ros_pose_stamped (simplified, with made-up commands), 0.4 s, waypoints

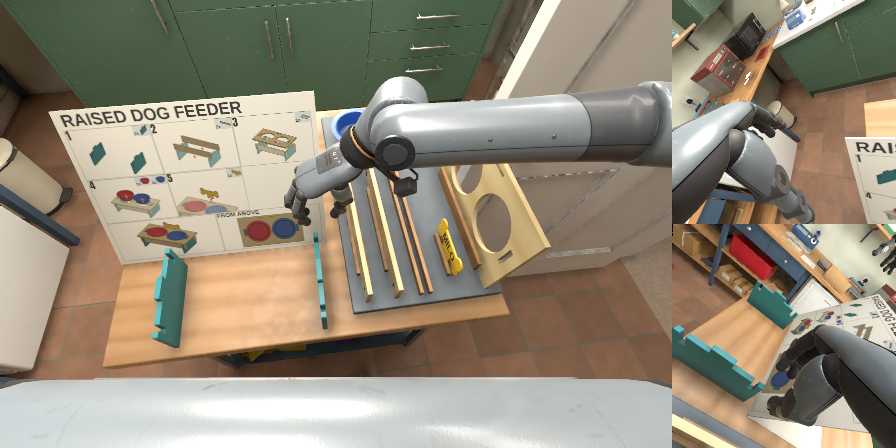R 418 26 143, -1 3 -100, -14 99 3, 34, tips 16 22 123, 26 72 125, 6 72 124, -13 40 67. L 468 500 333, 0 0 -100, -71 -70 0, 96, tips 17 13 122, 29 -106 123, 6 -107 125, -18 -107 121. Base. Head 0 60. Camera 117 0 626, 50 0 -86, 0 -100 0
right_pose: {position: {x: 0.4178, y: 0.0263, z: 0.1433}, orientation: {x: 0.068, y: -0.998, z: -0.016, w: 0.004}}
right_gripper: {position: 0.0337}
right_thumb: {thumb_x: 0.0162, thumb_y: 0.0220, thumb_z: 0.1231}
right_index: {index_x: 0.0258, index_y: 0.0720, index_z: 0.1248}
right_middle: {middle_x: 0.0056, middle_y: 0.0724, middle_z: 0.1245}
right_ring: {ring_x: -0.0131, ring_y: 0.0405, ring_z: 0.0665}
left_pose: {position: {x: 0.4680, y: 0.5004, z: 0.3330}, orientation: {x: -0.923, y: 0.386, z: 0.003, w: 0.000}}
left_gripper: {position: 0.0960}
left_thumb: {thumb_x: 0.0169, thumb_y: 0.0126, thumb_z: 0.1220}
left_index: {index_x: 0.0291, index_y: -0.1060, index_z: 0.1235}
left_middle: {middle_x: 0.0056, middle_y: -0.1069, middle_z: 0.1246}
left_ring: {ring_x: -0.0180, ring_y: -0.1070, ring_z: 0.1210}
base: {forward: 0.0000, left: 0.0000, turn_left: 0.000}
head: {pan: -0.001, tilt: 1.045}

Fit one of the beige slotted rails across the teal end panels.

right_pose: {position: {x: 0.4495, y: -0.0372, z: 0.1168}, orientation: {x: 0.068, y: -0.998, z: -0.002, w: 0.004}}
right_gripper: {position: 0.0340}
right_thumb: {thumb_x: 0.0163, thumb_y: 0.0218, thumb_z: 0.1232}
right_index: {index_x: 0.0263, index_y: 0.0726, index_z: 0.1248}
right_ring: {ring_x: -0.0133, ring_y: 0.0403, ring_z: 0.0658}
left_pose: {position: {x: 0.4680, y: 0.5005, z: 0.3331}, orientation: {x: -0.923, y: 0.386, z: 0.003, w: 0.001}}
